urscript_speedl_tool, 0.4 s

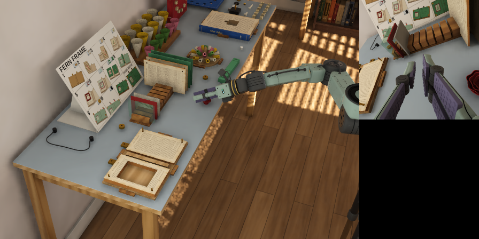R 91 1132 1530, -90 42 15, 34 43 84, 12. Base. Camera 1220, 1 63 77, 100 -1 0

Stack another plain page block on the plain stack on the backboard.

speedl(in_tool([0.077, 0.187, 0.057, -0.37, -0.01, -0.73]), a=5)
rq_move(229)
set_base([0.000, 0.000, 0.000])
